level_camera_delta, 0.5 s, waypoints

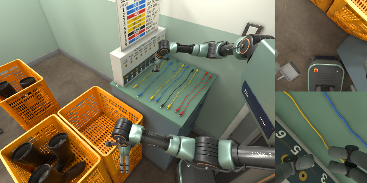R 107 732 960, -21 92 33, 14 36 -92, 18, tips 0 -18 129, 12 17 131, -12 17 130. L -67 768 310, 0 100 0, 6 0 100, 126, tips 0 75 145, 12 -74 147, -12 -74 147. Base. Camera 823, -1 72 69, 100 2 0

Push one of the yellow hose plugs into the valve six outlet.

R385532396467439498499t500499500i500500500m500500500 L500500500 B500500500
